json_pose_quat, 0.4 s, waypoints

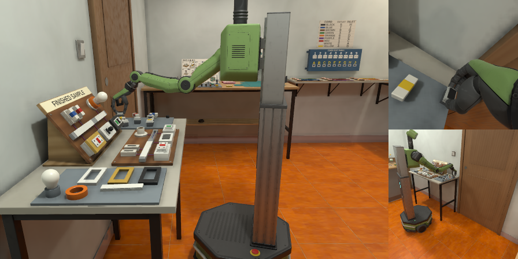R 719 -75 848, 0 1 -100, 98 18 0, 26, tips 15 27 124, 24 68 125, 7 68 125, -10 40 63. Base. Camera -76 1339 1200, 24 -93 -28, -97 -24 -1
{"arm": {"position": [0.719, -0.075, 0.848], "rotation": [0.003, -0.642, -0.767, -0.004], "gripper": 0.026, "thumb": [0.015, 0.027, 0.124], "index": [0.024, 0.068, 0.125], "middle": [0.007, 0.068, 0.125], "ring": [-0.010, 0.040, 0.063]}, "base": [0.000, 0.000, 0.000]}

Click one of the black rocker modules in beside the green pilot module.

{"arm": {"position": [0.705, -0.076, 0.909], "rotation": [-0.016, -0.647, -0.762, -0.032], "gripper": 0.011, "thumb": [0.019, 0.059, 0.112], "index": [0.021, 0.050, 0.120], "middle": [0.006, 0.052, 0.119], "ring": [-0.010, 0.040, 0.058]}}
